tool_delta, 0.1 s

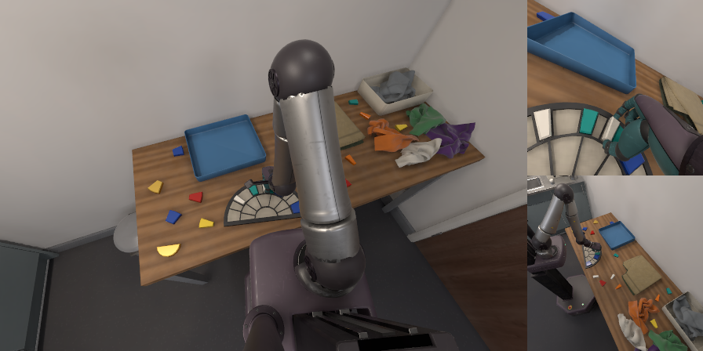R 8 767 390, -11 99 -5, -14 3 99, 27, tips 15 18 124, 15 75 126, 7 45 63, -10 43 56, -22 41 51. Base. Camera 804, 0 87 49, 100 0 0

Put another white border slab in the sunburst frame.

R498501508500500500485t501515498i502485498m500499500r500500500l501499501
